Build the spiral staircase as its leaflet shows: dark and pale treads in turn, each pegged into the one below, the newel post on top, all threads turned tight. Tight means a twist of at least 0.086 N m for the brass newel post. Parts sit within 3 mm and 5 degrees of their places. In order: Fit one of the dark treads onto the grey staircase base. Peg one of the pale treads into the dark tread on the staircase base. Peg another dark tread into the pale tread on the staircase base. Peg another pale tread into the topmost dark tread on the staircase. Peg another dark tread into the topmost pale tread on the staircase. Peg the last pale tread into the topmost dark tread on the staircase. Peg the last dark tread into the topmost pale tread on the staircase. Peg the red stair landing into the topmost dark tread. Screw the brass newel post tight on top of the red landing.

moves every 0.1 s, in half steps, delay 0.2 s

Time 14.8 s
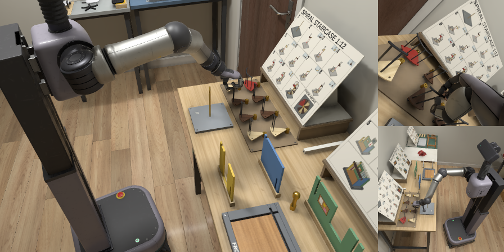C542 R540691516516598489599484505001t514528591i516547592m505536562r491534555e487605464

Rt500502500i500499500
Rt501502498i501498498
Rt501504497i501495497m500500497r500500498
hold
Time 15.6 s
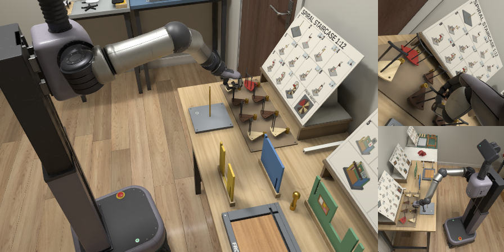C542 R540691516516598489599484505000t515531590i516543592m505537559r491534553e487605464

hold
Rm500500498r500500498
R498494499m500500498r500501498
R498488499
R498478499
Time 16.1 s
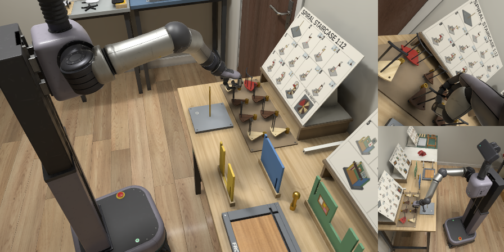C542 R540691516516598489599484505000t514531590i517543592m505537555r491534550e487605464

R498466501t501504498m500501499r500501498
R498458501
R498456501
R498462499
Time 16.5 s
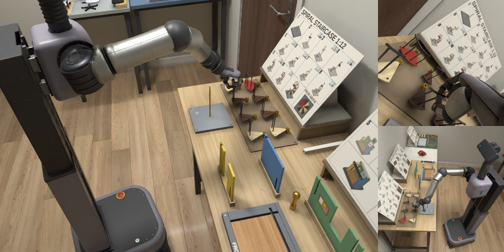C542 R540689516516598489599484505000t514532590i517543592m505537554r491535548e487603464

hold
R498486499
hold
hold
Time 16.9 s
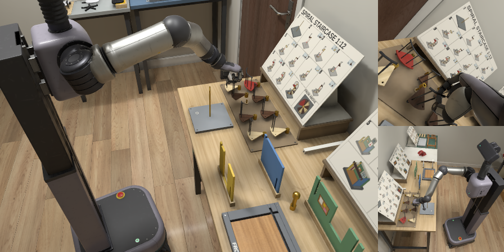C542 R540684516516598489599484505000t515532590i517543592m505538553r491536547e487599462

hold
R498486501
R498470501498498499500
R496444501
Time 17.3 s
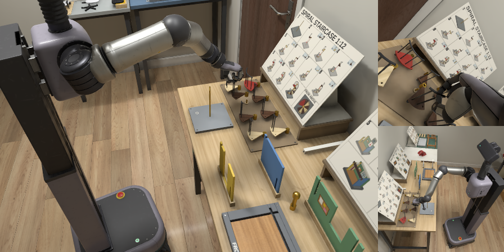C542 R540683516516598489599484505000t515532590i517543592m505538553r491536547e487599462

R494420498
R487396496
R475380492
R457378485501502498500
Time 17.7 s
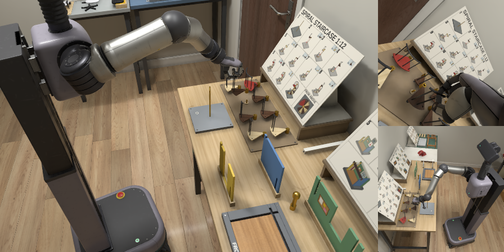C542 R540676516517598489599484506000t515532590i517543592m505538553r491536547e486594461

R438384477502506499500
R416404468502514499500
R400426459502520499500
R383452452500526500500
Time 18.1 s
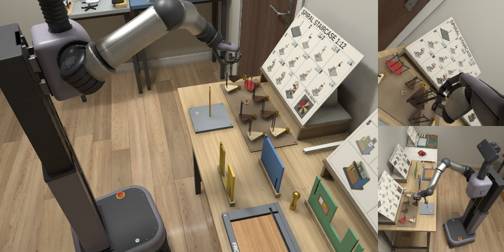C542 R535658514517598489598483505000t515532590i517543592m505538553r491536547e483581455

R377472445500530500500
R378488442498532499500e473462485
R384500443498530499500
R402508451498524499500
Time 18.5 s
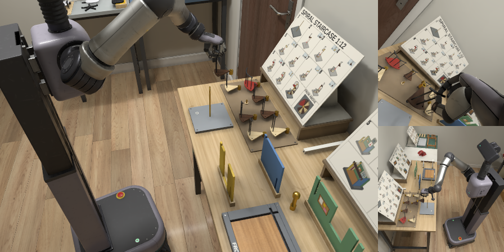C542 R518648507516598489598483493000t515532590i517543592m505538553r491536547e477570449

R424512462500518500500
R449516474500512500500
R471514487
hold
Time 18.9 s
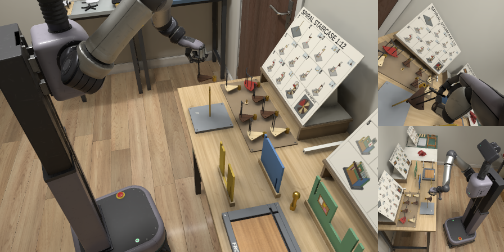C542 R502649499515598486596482480000t515532590i517543592m505538553r491536547e474566448

hold
hold
R498500499
hold
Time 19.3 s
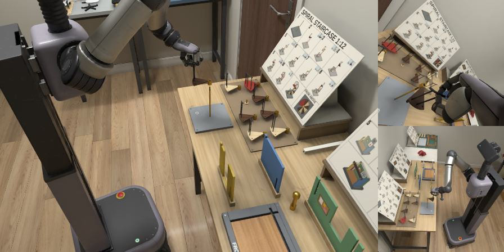C542 R499651497515598486596482477000t515532590i517543592m505538553r491536547e474566448

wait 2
R498504501
R498508501
R498514501
R499518502
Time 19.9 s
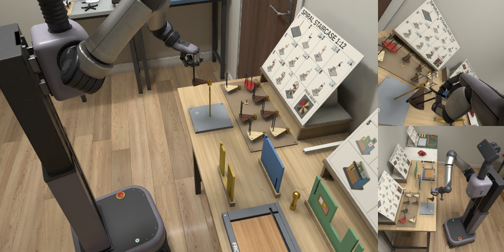C542 R499651497514598486596483477000t515532590i517543592m505538553r491536547e474566448

R499520502t502504499i500495497m500500499r500501500
R498518499
R498512499
hold
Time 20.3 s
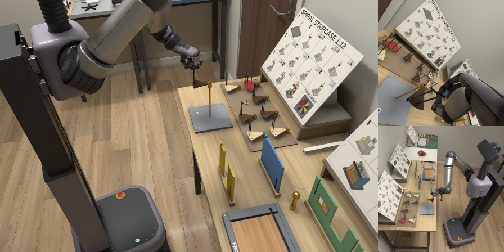C542 R499654497514598486596482477000t515531590i516543591m505538553r491536547e475567450

hold
hold
hold
R499494502
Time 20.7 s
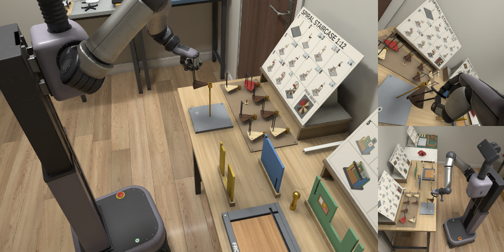C542 R498655497515598486596482477000t516531591i516542591m505538552r491537547e475568450

R499484502
R499476502
R500474500
R498480499
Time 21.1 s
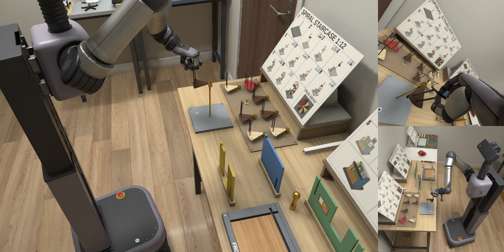C542 R499654497514598486596483477000t516531591i516542591m505538552r491537547e475568450

hold
hold
Rt501506497i501497498
hold
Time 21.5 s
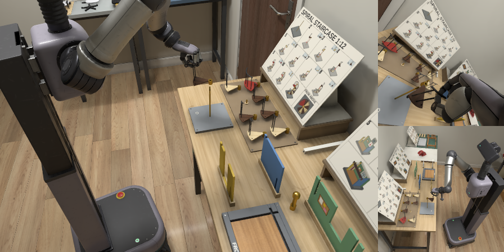C542 R499651497514598486596483477000t516531591i516542591m505538552r491537547e474566449

hold
hold
R499498502
R499498504498500501500
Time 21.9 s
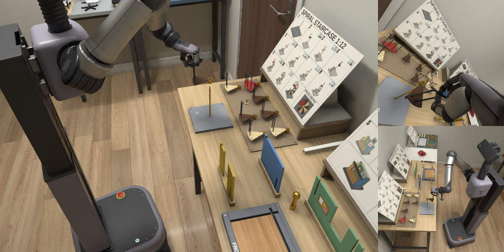C542 R499651497514598486596483477000t516531591i517543591m505538552r491537547e474566449

hold
hold
R499498502498500501500
R499498502498500501500
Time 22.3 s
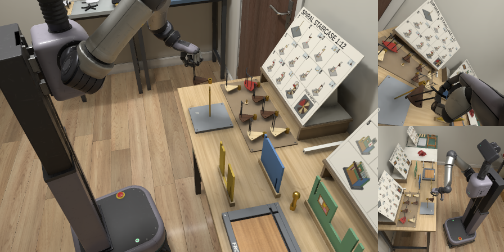C542 R499651497514598485596483477000t516531591i517543591m505538552r491537547e474566449

R499498504
R499500504498500501500
R499500504496500501500
hold
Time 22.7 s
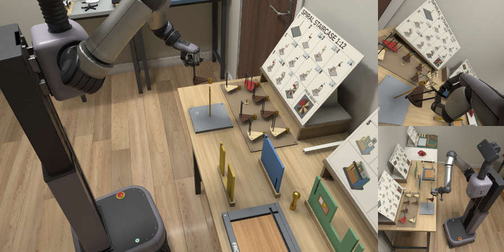C542 R499651497513598484596483477000t516531591i517543591m505538552r491537547e474566449

R499498504
R499498504498500501500
hold
R498498501498500501500
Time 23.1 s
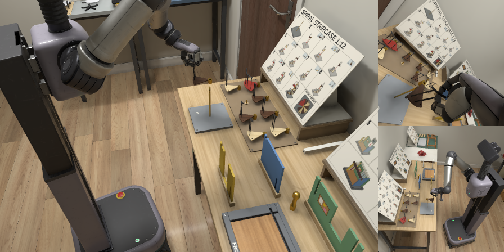C542 R499651498513598482596483478000t516531591i517543591m505538552r491537547e474567450

R498500501
hold
hold
R499498502
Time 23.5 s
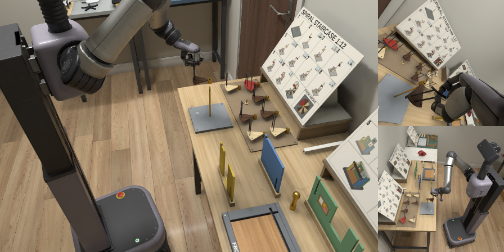C542 R499651498512597481596484478000t516531591i517543591m505538552r491537547e474567451

hold
hold
hold
Rt500505497i500496498
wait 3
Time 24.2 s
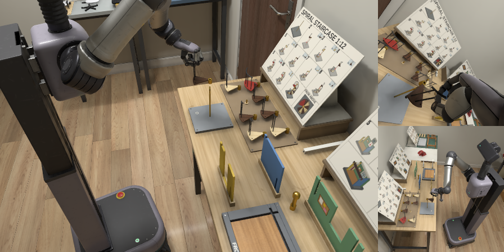C542 R499651498512597481596484478000t516531591i516543591m505538552r491537547e474567451

R498500499498500499500
hold
R498500499496500501500
hold
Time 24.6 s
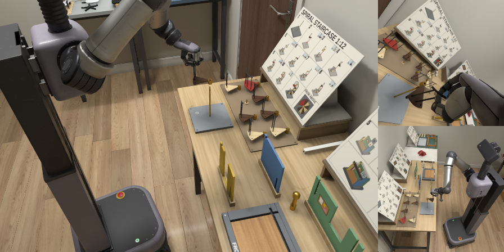C542 R499651498512597481596484478000t515531591i516543592m505538552r491537547e474567451

hold
R496500501498500499500
R496500501498500499500
hold
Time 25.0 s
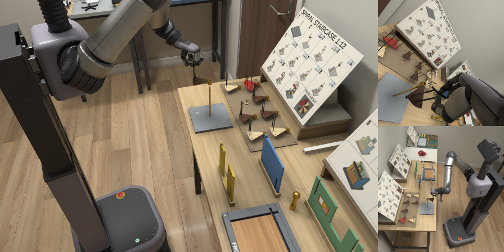C542 R499651498512597479596484478000t515531591i516543592m505538552r491537547e474567451

hold
hold
R500498500
hold
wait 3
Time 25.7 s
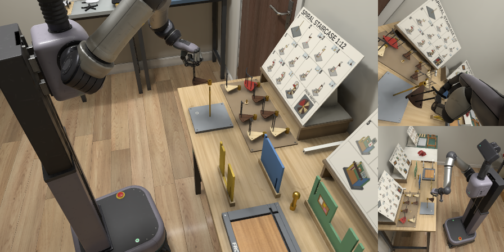C542 R499651498512597478596483478000t515531591i516543592m505538552r491537547e474567452

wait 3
R498498501498500501500
hold
hold
R498500501498500501500
R498500501498500501500t499505497
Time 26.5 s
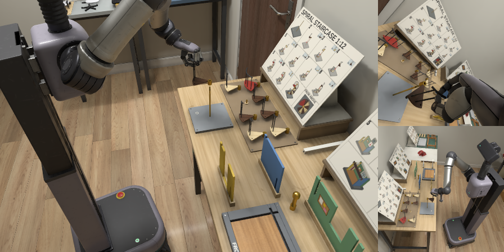C542 R499651498511597477596484478000t515531591i516543592m505538552r491537547e474567452

R499498502496500501500
R499498502
hold
R498498501498500501500
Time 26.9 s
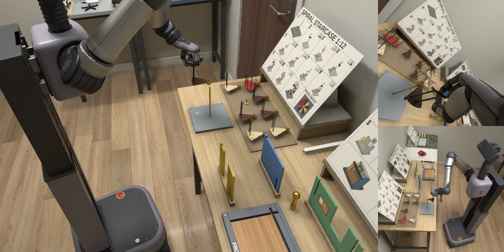C542 R499651498511596476596484479000t514532590i516543592m505538552r491537547e474567452

hold
hold
hold
R499500502
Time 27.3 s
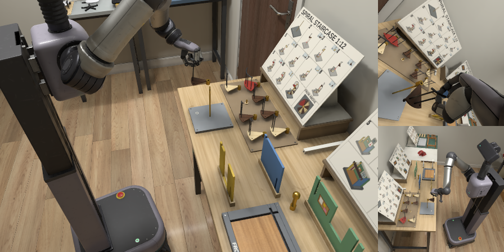C542 R499651498510596475596484479000t514532590i516543592m505538552r491537547e474568453

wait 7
R498498499
R498498499499500498500
hold
R496498499
R496498499499500498500
R496498499499500498500
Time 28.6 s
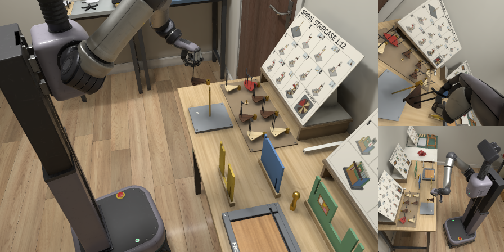C542 R499651498511596474596484479000t514532590i516543592m505538552r491537547e474568453

R498500499499500496500
R499500498
R499500498499500498500
R499498498499500498500
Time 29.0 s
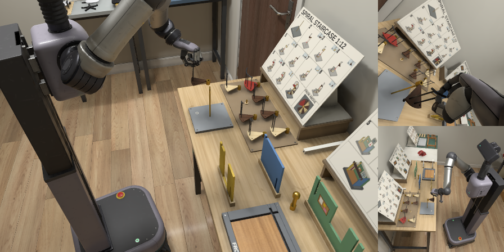C542 R499651498512596474596482479000t514532590i516543592m505538552r491537547e474567454

R498498499
hold
hold
hold
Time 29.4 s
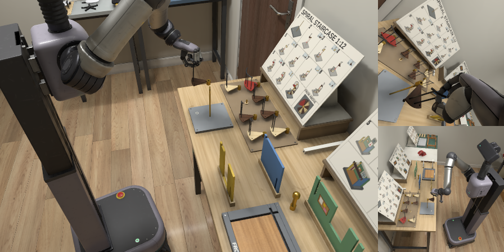C542 R499651497513595473596481479000t514532590i516543592m505538552r491537547e473567454

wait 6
R498500499499500498500
R499500498
R497502495497500495500
R497502495498500493500
R497502495498500493500
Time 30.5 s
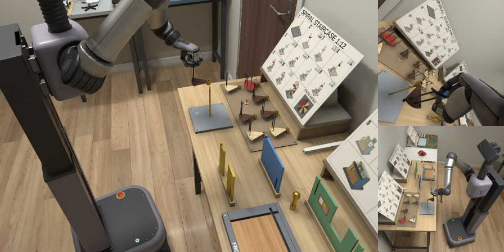C542 R499651497514595473596480479000t514532590i516543592m505538552r491537547e473567454

R497500495498500493500
hold
hold
hold
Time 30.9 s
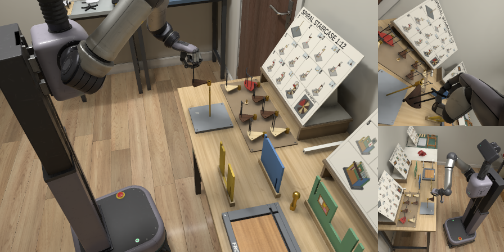C542 R499652496517594472595477479000t514532590i516543592m505538552r491537547e473567455

hold
hold
R500502500
R500506500
R500512500
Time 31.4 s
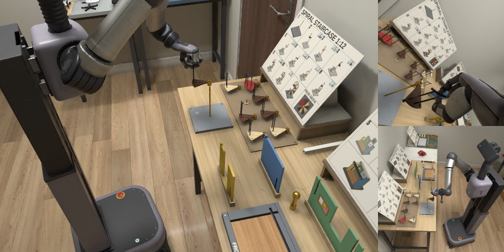C542 R499652496518594471595476480000t514532590i516543592m505538552r491537547e472567456

R500514500
R498516499
R498514499
hold
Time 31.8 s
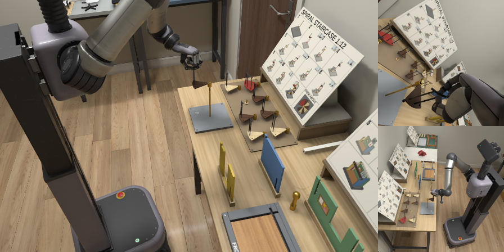C542 R499654496518594471595476479000t514532590i516543592m505538552r491537547e473568456

hold
hold
hold
hold
R498516501500502500500
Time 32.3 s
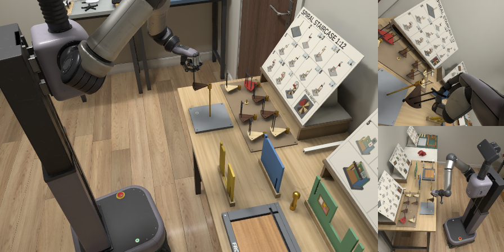C542 R499655496518594471595476480000t514532590i516543592m505538552r491537547e473569457

R499536504500504500500
R498566506500508500500
R498590508501512498500
R497606510499516498500
R496610511499518498500
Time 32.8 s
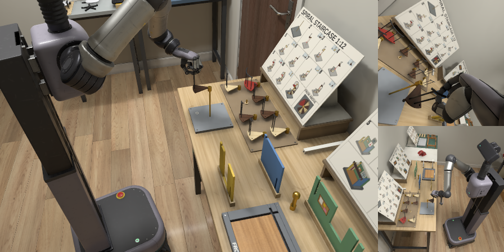C542 R499660496517594471594476478000t514532590i516543592m505538552r491537547e474572460

R496602513500522500500
R498590514500524500500
R498574512500524500500
R499562510500520500500
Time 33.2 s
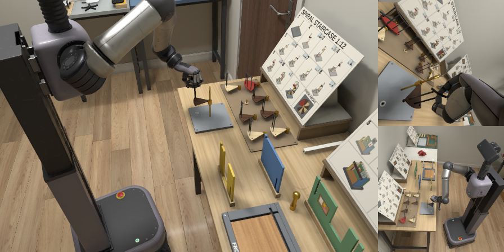C542 R499677497515594469592475469000t514532590i516543592m505538552r491537547e477584470

R498546508
R497530503
R498516501
hold
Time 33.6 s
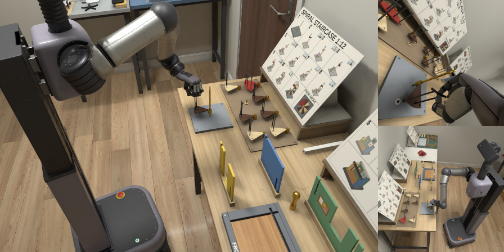C542 R499687499511594467588475459000t514532590i516543592m505538552r491537547e478595475

hold
hold
hold
hold
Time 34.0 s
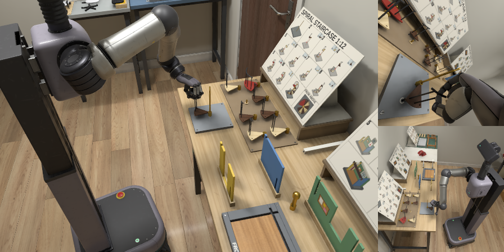C542 R499690499511594467587475458000t514532590i516543592m505538552r491537547e478596476

hold
R500500500
R500500500502500501500
R500502500
R498504499
R498506499
R498506499
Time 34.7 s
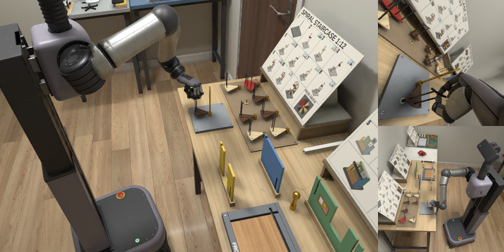C542 R499690499511594468587476458000t514532590i516543592m505538552r491537547e478596475

R498506499t502504497
R500504500
hold
hold
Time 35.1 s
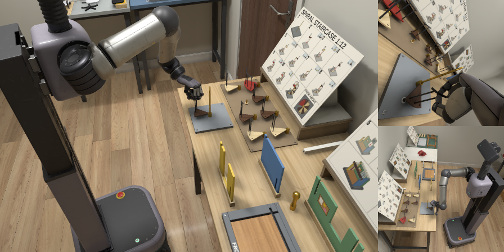C542 R499691499511594468587476458000t514532590i516543592m505538552r491537547e478597476

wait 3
R498500499t500502499i500498498
Rt500500501i500499500
Rt500498500i500501500
Rt500497500i499503500
Rt500496499i499505500
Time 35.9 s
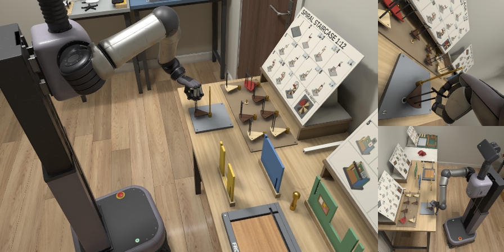C542 R499691499511594468587476458000t514531590i516543592m505538552r491537547e478598476

Rt500492500i499511500m500500502r500499502
Rt500492501i499511500m500499506r500499504
Rt500496501m500499507r500499504
Rm500499506r500499504
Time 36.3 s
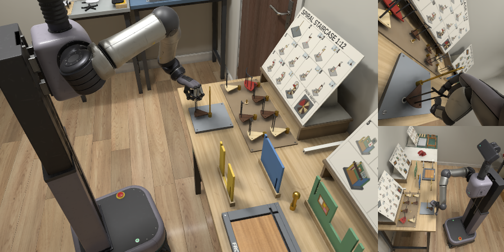C542 R499692499511594468587476458004t514526589i515549592m505538553r491536548e478598476

Rm500500504r500499504
R498488501m500500503r500499504
R498470501
R498440501
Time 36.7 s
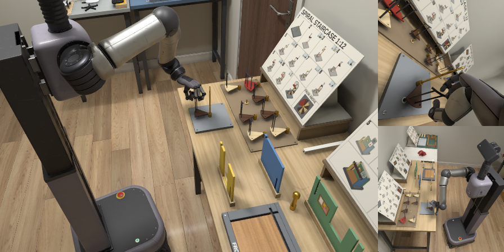C542 R499692499511594468587476458012t514522590i515557592m505536561r492535553e478598476

R498408499
R509390492499498502500
R522392482497492503500
R547416464494484505500
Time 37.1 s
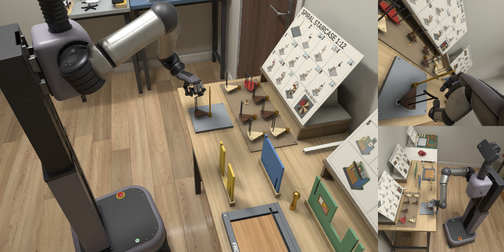C542 R499684499511594468587476458012t514522590i515557592m505536562r492534555e478592474

R573448445491474508500
R595476429491468510500
R608492420491466510500
R613502418489468507500
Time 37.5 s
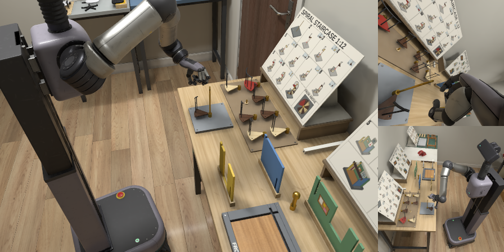C542 R505670495511594467591477465012t514522590i515557592m505536562r492534555e479581464

R613508418490468505500
R613518420490470505500
R610530421490472505500
R607544424493476504500
